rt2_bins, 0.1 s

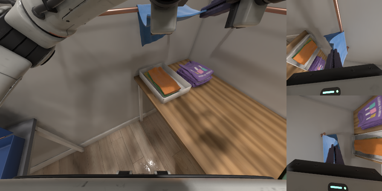R 585 -216 1208, 90 17 -40, -40 -1 -92, 4. L 538 -45 1207, 91 -5 -41, 41 3 91, 3. Base. Head 0 50. Camera 147 0 1279, 64 0 -77, 0 -100 0

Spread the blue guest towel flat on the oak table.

0 122 126 131 128 135 127 255 124 127 131 127 135 124 253 128 128 128 128 128
